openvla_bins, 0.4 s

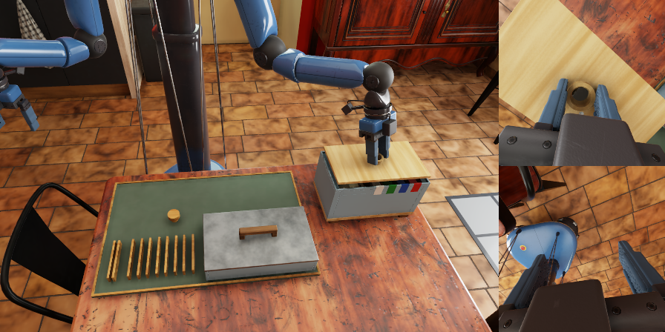R -681 -123 1009, -2 71 71, -100 -7 4, 94. L 358 -27 958, 18 86 47, -80 41 -44, 38. Base. Camera 843, 2 -71 -70

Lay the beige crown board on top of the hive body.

128 128 128 128 128 128 255 128 136 135 128 128 128 0 128 128 128
